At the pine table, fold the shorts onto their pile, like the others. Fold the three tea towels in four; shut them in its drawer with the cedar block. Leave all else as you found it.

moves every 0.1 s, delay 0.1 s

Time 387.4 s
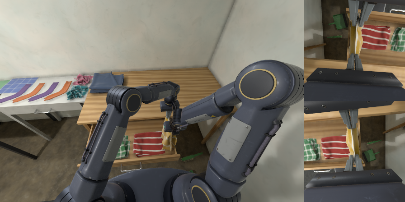C550 R528668333498597524600500509007e558543294 L525668357501599488400500491002e475576314 E494549

hold
hold
hold
hold
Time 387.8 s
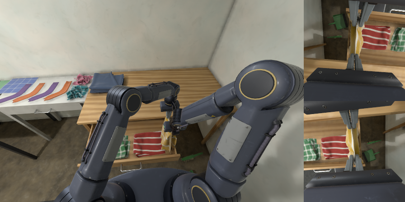C550 R528668333498597524600500509007e558543294 L525668357501599488400500491002e475576314 E494549

hold
hold
hold
hold
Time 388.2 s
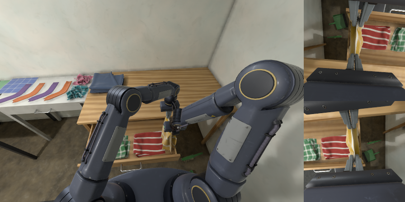C550 R528668333498597524600500509007e558543294 L525668357501599488400500491002e475576314 E494549

hold
hold
hold
R499503498e496500501 L499502499
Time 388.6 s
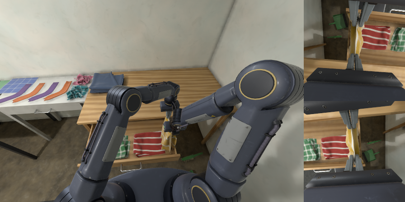C550 R528668333498597524600500509007e558543294 L525668357501599488400500491002e475576314 E494549

R498505498e493500503 L499504499
R497509498500500499500e488502506 L497508499500500499500
R496512499500500498500 L495511499500500498500
R493514499500500497500 L493514499500500497500
